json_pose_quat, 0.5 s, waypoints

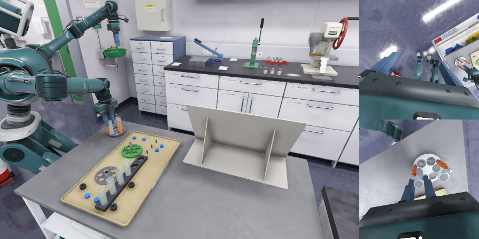R 383 -232 79, 0 0 -100, 83 55 0, 23. L 531 233 405, 0 0 -100, 0 -100 0, 110. Base. Camera 388 -1202 592, 33 81 -49, 92 -38 -2
{"right": {"position": [0.383, -0.232, 0.079], "rotation": [0.001, -0.472, -0.881, 0.002], "gripper": 0.023}, "left": {"position": [0.531, 0.233, 0.405], "rotation": [0.000, 1.000, 0.001, 0.000], "gripper": 0.110}, "base": [0.000, 0.000, 0.000]}

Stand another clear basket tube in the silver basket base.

{"right": {"position": [0.382, -0.231, 0.073], "rotation": [0.001, -0.474, -0.881, 0.002], "gripper": 0.038}, "left": {"position": [0.531, 0.233, 0.404]}}
